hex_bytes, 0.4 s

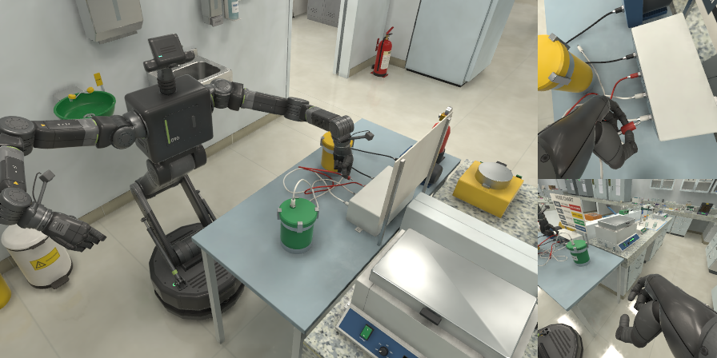R -478 816 726, 25 85 46, 87 0 -49, 15, tips 18 26 107, 17 68 108, 6 44 75, -10 40 66, -21 39 59. L 302 977 1156, -9 79 -61, -36 -59 -72, 3, tips 19 -34 106, 18 -57 108, 7 -45 62, -10 -44 55, -22 -42 51. Base. Camera 1126, 0 64 76, 100 0 0

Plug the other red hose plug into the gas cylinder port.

7E18047FD803807802D718008008008008008008008008008008008008008008007FD813809800800800FFF8008008008008008008008008008008008008008008007DA8A97E9
